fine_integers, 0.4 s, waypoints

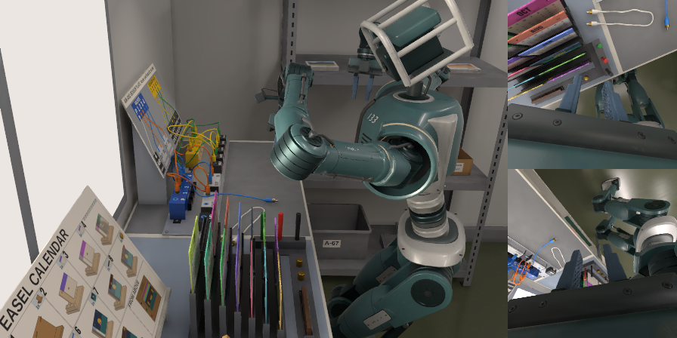R 188 -329 350, 3 28 -96, -100 3 -2, 32. L 333 167 318, 17 -6 -98, -34 -94 0, 32. Base. Camera 61 1321 807, 26 -87 -41, -96 -29 2
18787,-32893,35044,-20271,20885,2625,3248,33271,16653,31764,30522,-5382,2766,3180,0,0,0

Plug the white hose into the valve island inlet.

18767,-32864,35060,-20266,20885,2598,3248,33258,16677,31764,30528,-5383,2758,3180,-346,1154,2094
